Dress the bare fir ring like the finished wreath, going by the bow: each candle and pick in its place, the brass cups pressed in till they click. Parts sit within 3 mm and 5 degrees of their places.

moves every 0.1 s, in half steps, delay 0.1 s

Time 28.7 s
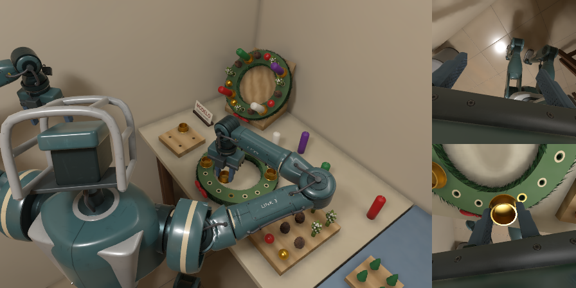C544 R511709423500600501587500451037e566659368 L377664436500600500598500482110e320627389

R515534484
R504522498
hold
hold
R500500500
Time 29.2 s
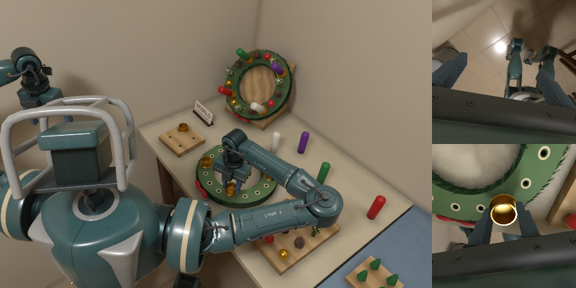C544 R515715419500600500587500451037e567662365 L377664436500600500598500482110e320627389

R501504498
R499508497
R499510497
R500510500
R500512500
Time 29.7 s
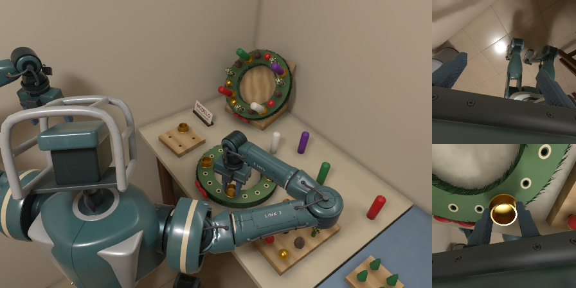C544 R515717419500600500587500451037e567663365 L377664436500600500598500482110e320627389

R500512500
R500510500
R498512499
R498514499
R498516499
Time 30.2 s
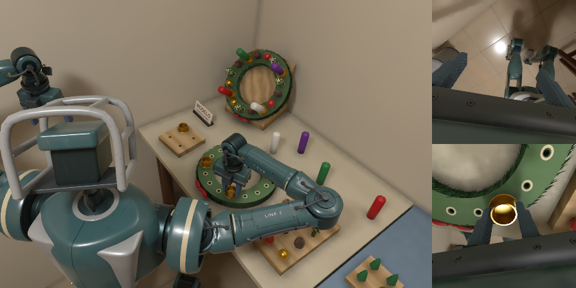C544 R515719419501600501587500450037e567664365 L377664436500600500598500482110e320627389

R499516497
R499518497
R499522497
R499524497
R499526497
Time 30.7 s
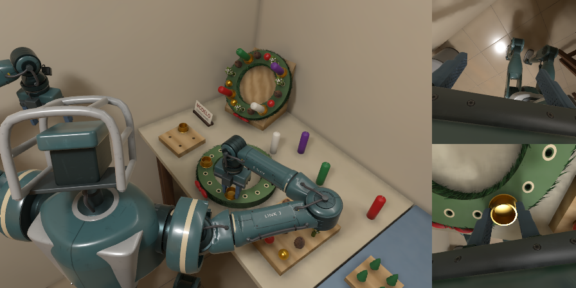C544 R515721419501600501587500451037e567664365 L377664436500600500598500482110e320627389

R499526497
R499530497
R498530496
R498532496
R499536497
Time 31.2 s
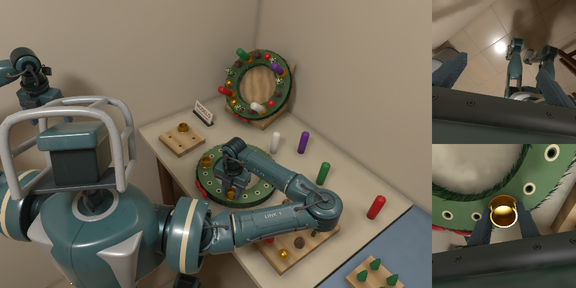C544 R515722419500600502587501451037e567665365 L377664436500600500598500482110e320627389

R500502500497500501500
hold
hold
hold
hold
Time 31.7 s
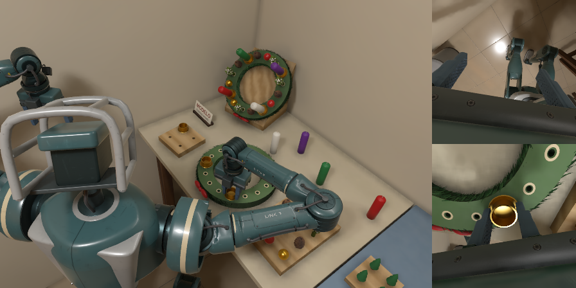C544 R515722419500600501587500451037e567665365 L377664436500600500598500482110e320627389

hold
R497498498497500501510
R497496498497500501508
hold
R500494500
R502482501
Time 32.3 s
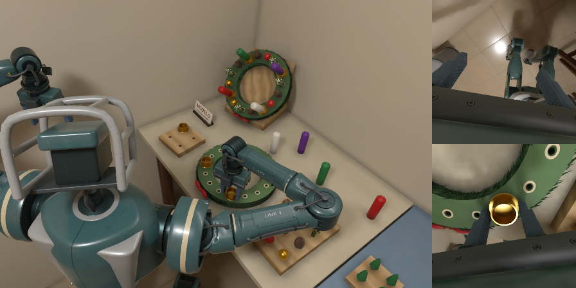C544 R514721419500600500587500451045e567665365 L377664436500600500598500482110e320627389

R500468504
R489462517498510499500
R478462538497524501500
R463474562496540502500
R455484578496552502500e462462585
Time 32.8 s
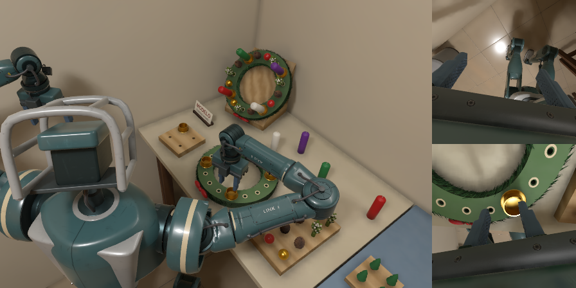C544 R510713427499600498577500437045e564659375 L377664436500600500598500482110e320627389

R453494581496560502500
R454498580498562503500
R454502575498562506500
R455502574498560506509
R458502573501560506500
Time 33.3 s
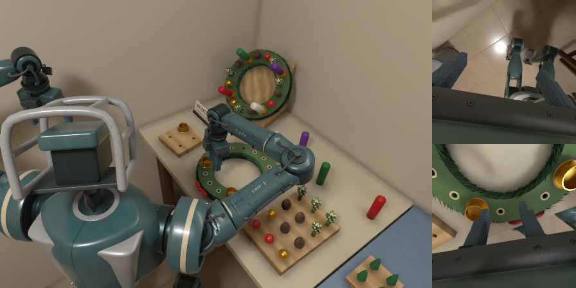C544 R497712448493600496531498405050e552654395 L377664436500600500598500482110e320627389

R459502571501562506500e458488547
R460500570501562506500
R459500571503562507500
R458502573503562507500
R461500572503562507500
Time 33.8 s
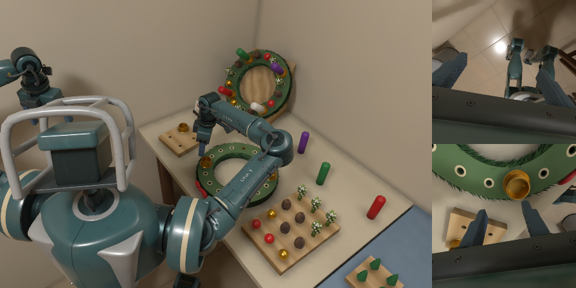C544 R486712468487599502474499404054e540652408 L377664436500600500598500482110e320627389

R460500574504562505500
R460500574507562504500
R459500576507562504500
R459500579507560504500e431496537
R456502584507562504500
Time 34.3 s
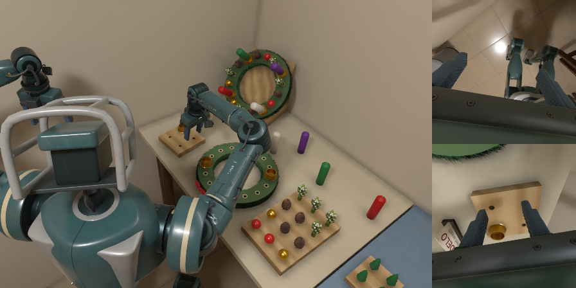C544 R475712488487598514425499434054e524652418 L377664436500600500598500482110e320627389

R455504585508560503500
R459512579506552502500
R467520567504540500500
R480526542504526500500
R490526520503512499500
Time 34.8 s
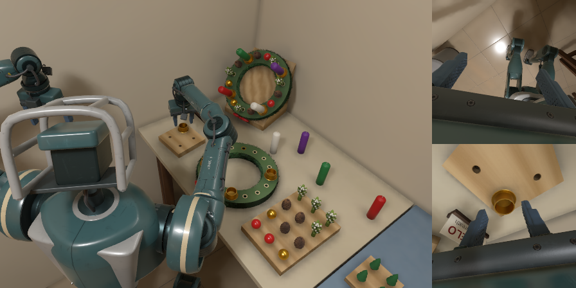C544 R465716507493597522404499472054e502658427 L377664436500600500598500482110e320627389

R498514506
R499506502
hold
hold
R502512504503500499500
R503524507
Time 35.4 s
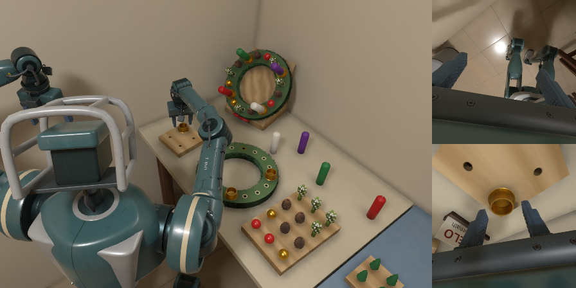C544 R464718508493597523404500473054e501660427 L377664436500600500598500482110e320627389

R502526504
R502518501
R500510500
hold
R500500500
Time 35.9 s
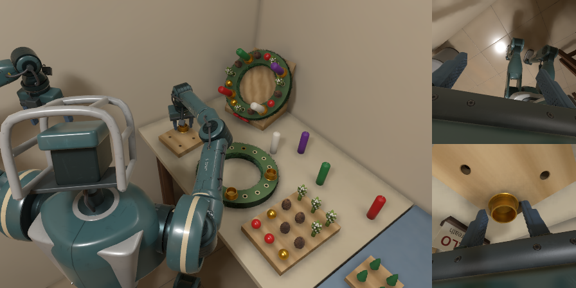C544 R465723508493597524404500473054e501662428 L377664436500600500598500482110e320627389

R500500500500500500474
hold
R500500500
hold
hold
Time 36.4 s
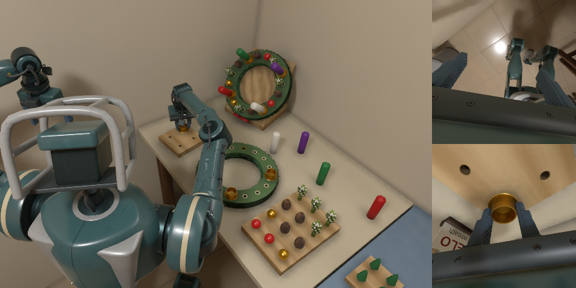C544 R465723508493597524404500473037e501662428 L377664436500600500598500482110e320627389

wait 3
R500490500
R500480500
R500468500
R504460498
R518454490
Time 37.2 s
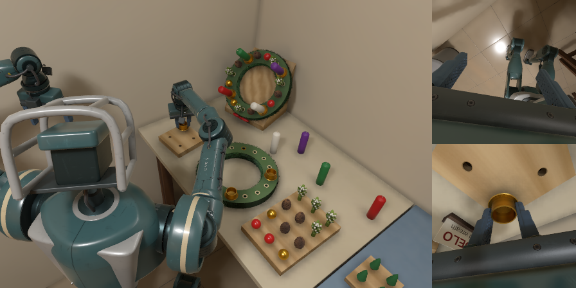C544 R465718508493597524404500473036e501659427 L377664436500600500598500482110e320627389

R541458481
R567468469
R585480459
R593490458
R595496456e586480455
